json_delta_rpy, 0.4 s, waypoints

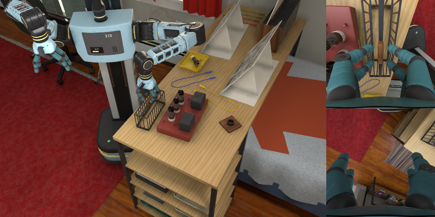R 459 -136 1197, 0 0 -100, 0 100 0, 112, tips 19 -66 131, 19 66 131, -19 66 131, -19 -66 131. L 412 238 936, 0 0 -100, -43 -90 0, 25, tips 18 21 131, 19 -21 131, -19 -21 131, -19 21 131. Base. Camera 1462 353 1969, -68 -3 -73, 2 100 -6

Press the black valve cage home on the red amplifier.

{"right": {"position": {"x": -0.1, "y": -0.2, "z": 0.0}, "index": {"index_x": 0.0, "index_y": -0.1, "index_z": 0.0}, "middle": {"middle_x": 0.0, "middle_y": -0.1, "middle_z": 0.0}}, "left": {"position": {"x": -0.2, "y": 0.1, "z": -18.6}, "rotation": {"roll": -0.1, "pitch": -0.1, "yaw": 0.0}, "thumb": {"thumb_x": 0.0, "thumb_y": 0.2, "thumb_z": 0.1}, "index": {"index_x": 0.0, "index_y": -0.4, "index_z": 0.1}, "middle": {"middle_x": 0.0, "middle_y": 0.4, "middle_z": 0.1}, "ring": {"ring_x": 0.0, "ring_y": -0.5, "ring_z": 0.1}}, "base": {"forward": 0.0, "left": 0.1, "turn_left": 0.0}}
